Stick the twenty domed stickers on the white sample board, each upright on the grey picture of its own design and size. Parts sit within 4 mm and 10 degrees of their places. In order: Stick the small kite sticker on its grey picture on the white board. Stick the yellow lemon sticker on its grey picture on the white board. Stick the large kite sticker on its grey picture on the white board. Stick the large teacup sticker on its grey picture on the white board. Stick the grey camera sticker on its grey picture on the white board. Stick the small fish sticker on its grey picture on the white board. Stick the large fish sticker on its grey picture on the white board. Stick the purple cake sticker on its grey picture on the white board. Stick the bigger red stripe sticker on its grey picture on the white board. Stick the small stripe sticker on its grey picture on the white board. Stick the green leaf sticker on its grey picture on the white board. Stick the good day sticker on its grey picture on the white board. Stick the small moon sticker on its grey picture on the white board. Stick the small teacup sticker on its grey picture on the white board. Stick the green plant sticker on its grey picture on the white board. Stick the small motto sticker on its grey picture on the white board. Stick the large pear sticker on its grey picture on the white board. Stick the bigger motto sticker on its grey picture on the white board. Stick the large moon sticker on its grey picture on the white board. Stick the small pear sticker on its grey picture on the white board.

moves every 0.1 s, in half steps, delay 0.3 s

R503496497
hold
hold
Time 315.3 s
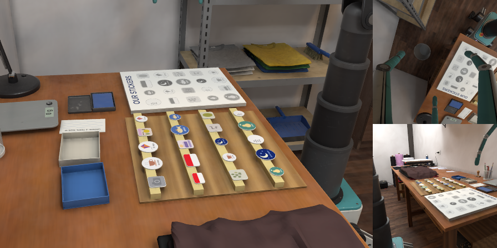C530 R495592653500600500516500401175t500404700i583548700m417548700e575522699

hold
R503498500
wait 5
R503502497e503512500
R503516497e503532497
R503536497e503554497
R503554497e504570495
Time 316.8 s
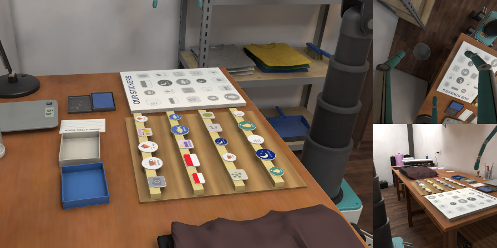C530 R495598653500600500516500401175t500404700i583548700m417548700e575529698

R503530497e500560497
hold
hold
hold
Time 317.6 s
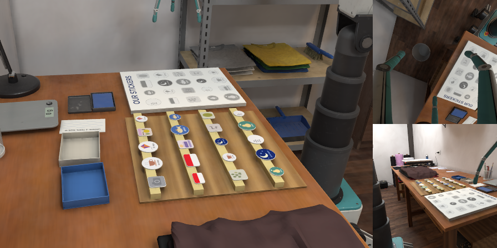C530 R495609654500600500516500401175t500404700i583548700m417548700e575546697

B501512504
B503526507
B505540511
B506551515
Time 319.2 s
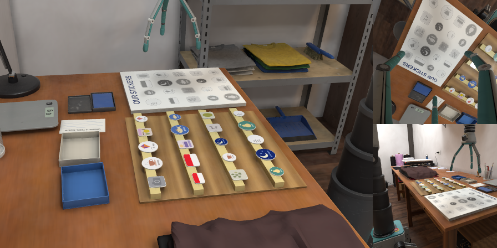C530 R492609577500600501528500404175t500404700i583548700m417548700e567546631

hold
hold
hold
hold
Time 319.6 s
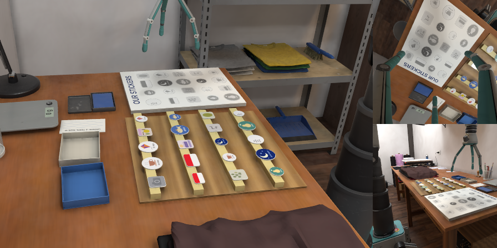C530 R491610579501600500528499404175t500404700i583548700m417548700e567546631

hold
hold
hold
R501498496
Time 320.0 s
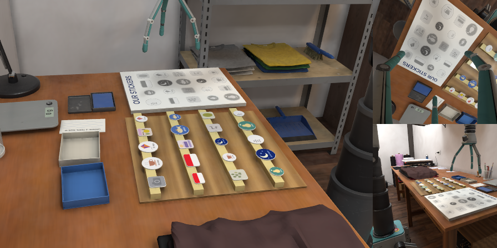C530 R492609577500600500528500404175t500404700i583548700m417548700e566546630

R497504482498498499500
R487516453496496499500e475514474
R477530415493494496500e453518453
R465540377493490496500e433520428
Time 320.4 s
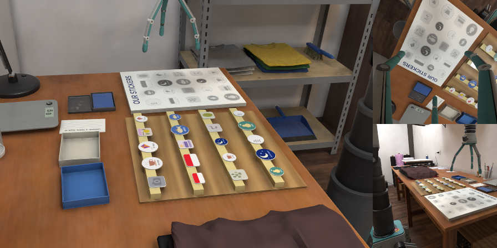C530 R492610577500600500528500404175t500404700i583548700m417548700e566546630

R459542347494486495500e417516406
R454534328497484497500e408506389
R455522326502482501500e409494381
R458510336503482505500e418482384
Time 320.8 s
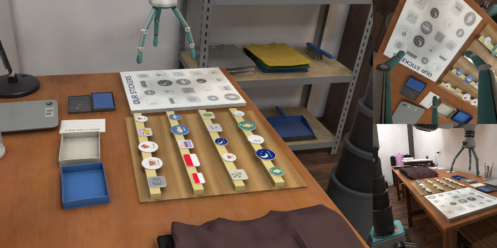C530 R487615562503600496532495405175t500404700i583548700m417548700e559549623

R464500363506482508500e433474396
R471494395506486508500e450472419
R482492435505492507500e470480449
R493494468e487490476
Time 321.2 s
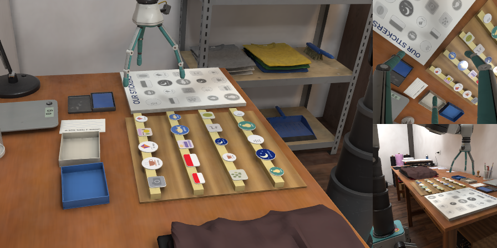C530 R480620534504600497542496409175t500404700i583548700m417548700e544549603

R499496489
hold
hold
hold
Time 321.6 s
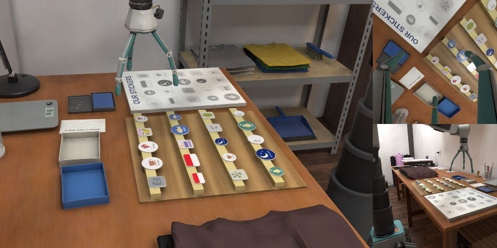C530 R476619523501600500546500411175t500404700i583548700m417548700e537545592

hold
R504496498
R505494497
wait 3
R503502500t500502500i499499500m501499500
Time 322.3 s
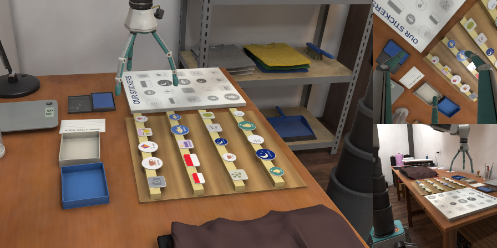C530 R476619523500600500546500411175t500404700i583548700m417548700e537545592

R503508500t500507500i494497500m506497500
R503516500t500512500i490494500m510494500
R503520500t500511500i490495500m510495500
R503524497t500511500i491495500m509495500
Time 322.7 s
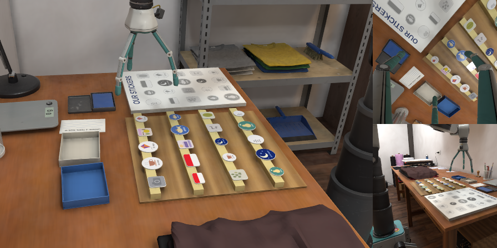C530 R476619523500600500546500411175t500405700i582547700m418547700e537545592

R503526497t500511500i491495500m510495500
R503526497t500511500i491494500m509494500
R503526500t500511500i491494500m509494500
R503526500t500511500i491494500m509494500
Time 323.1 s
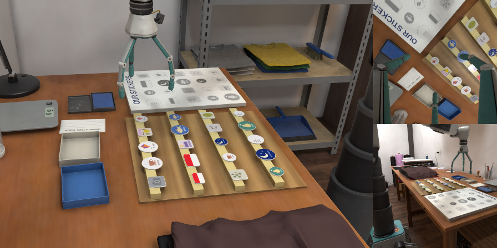C530 R476623523500600500546500411147t500421700i569540700m431540700e537547592

R503526500t500511500i490495500m510495500
R503526497500498503500t500511500i490495500m510495500
R503526497t500511500i490495500m510495500
R504526498t500511500i490494500m510494500
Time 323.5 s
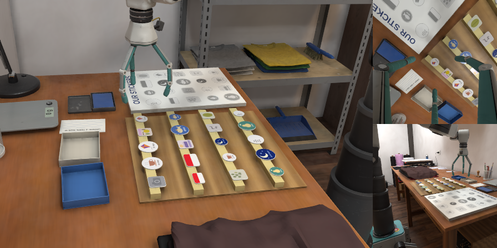C530 R476628523501600500546500411118t500436700i557533700m443533700e538549591

R503526500500500500500t500512500i490494500m510494500
R501526498t500512493i490494499m510494498
R501526498t500512482i490494488m510494487
R503526500t500512471i490494478m510494477
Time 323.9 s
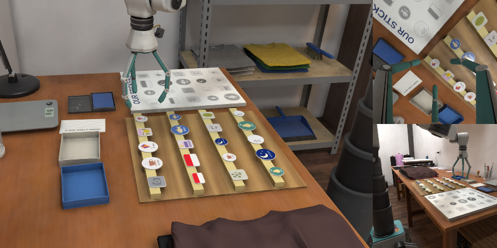C530 R476632523500600500547500412093t500448700i546527700m454527700e539551591

R503528500t500511476i490494471m510494472
R503528500t500510487i491495480m509495481
R501526498t500504496i497499490m503498491
R501526498t500503500i498499498m502499498
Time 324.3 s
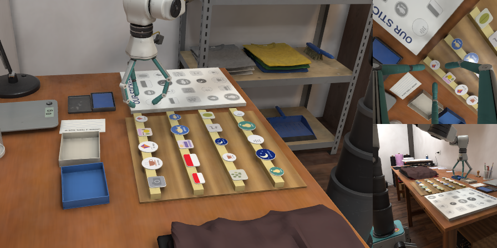C530 R476638523500600500547500412054t500468675i530517683m471517682e539553590

R503526500t500501499i498499499m502499499
R504534498t500505497i494496497m506496497
R504540498t500502499i498499499m502499499
R501540498t500499501i500500501m500500501
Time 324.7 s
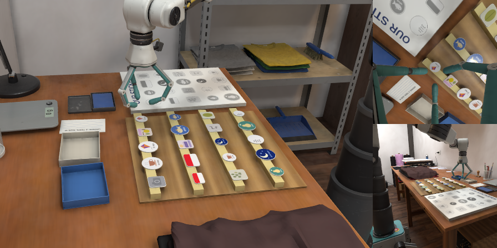C530 R476642523500600500547500412041t500474668i524514668m476514668e540555588

R501532498
R501520498
R503512500
hold
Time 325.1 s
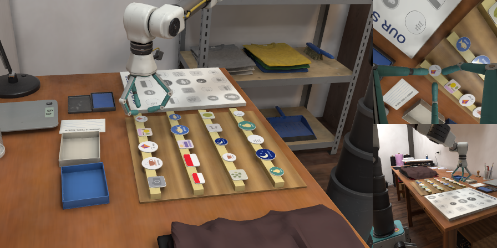C530 R476649523500600500547500412035t500476667i521512667m479512667e540558587

hold
hold
hold
hold
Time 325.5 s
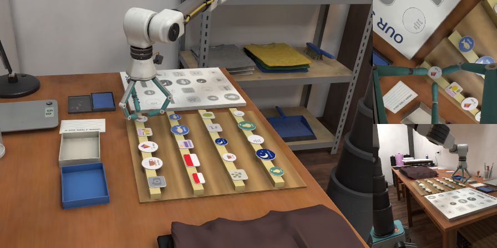C530 R476652523500600500547500412036t500475667i521513668m479512668e541560586

R503504497
R503510497
R504514498
R503512500
R503508500e497498497
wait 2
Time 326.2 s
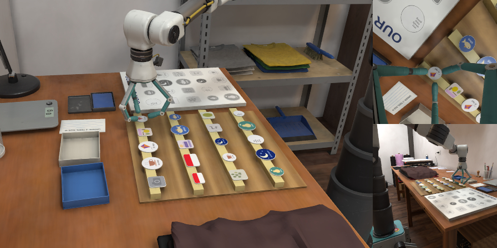C530 R476654522500600500547500412036t500475667i521513668m479512668e541560585

hold
hold
R503498500
R501500498
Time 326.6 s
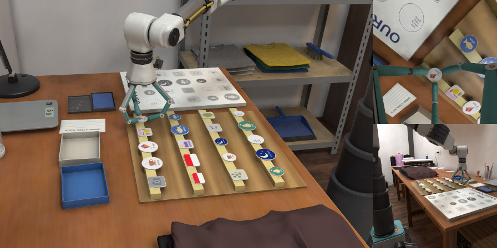C530 R476655523500600500547500412036t500475667i521513668m479512668e541560585

hold
hold
hold
R503498500
R503500500
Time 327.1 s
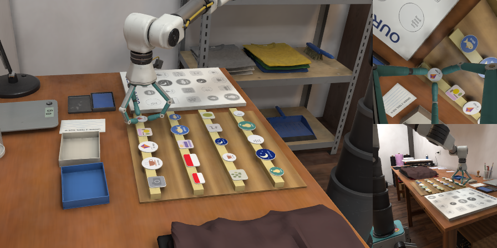C530 R476655523500600500547500412036t500475667i521513668m479512668e541560585

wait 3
R503496500
R504494498
hold
hold
R501496498
hold
hold
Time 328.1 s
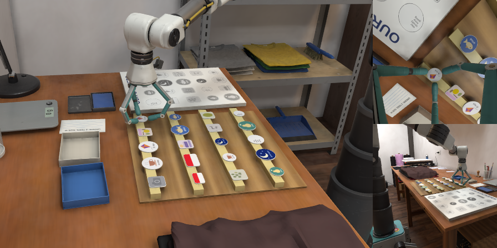C530 R477655523500600500547500412036t500475667i521513668m479512668e541560585

hold
Rt500503500i498498500m503498500
Rt500505500i496497500m505497500
Rt500505500i496497500
Rt500501500i499500500m501500500
Rt500502498i495498497m504498497
Rt500505497i492496496m507496496
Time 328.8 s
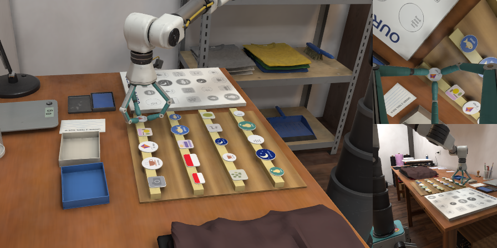C530 R476655523500600500547500412031t500478667i520511668m481511668e541560585

Rt500507496i490495495m509495495
hold
Rt500506497i491495495
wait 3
R503494500
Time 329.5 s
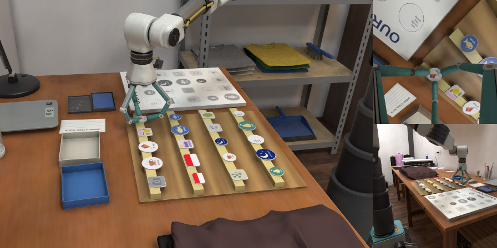C530 R476655523500600500547500412028t500480666i519511668m482510667e541560585

R503490500
R505482504
R505476510500498500500
R511470525
R516466543
R527470570500498500500
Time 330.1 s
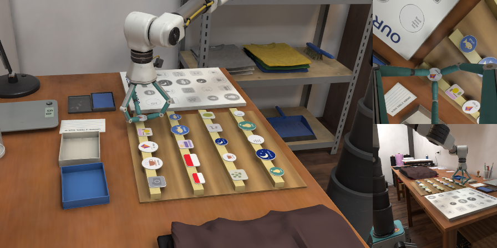C530 R476654523500600500547500412028t500480667i519511668m482510667e541560586

R535476589
R540486604
R541492610500498500500
R541496613
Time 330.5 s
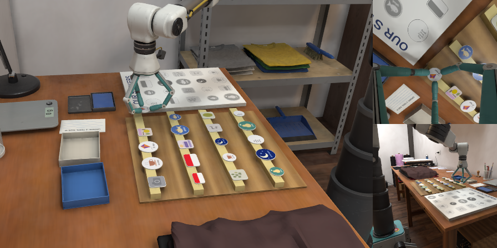C530 R478649529500600500548500412028t500480666i519511668m482510667e542557594

R542498614501498498500
R541498613
R541504610501498498500
R537512602
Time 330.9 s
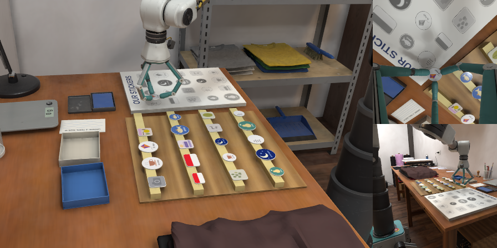C530 R485648548499600500549500413028t500480666i519511668m482510667e550554610

R534522586500498500500
R524526562e528484532
R516526537
R509518518
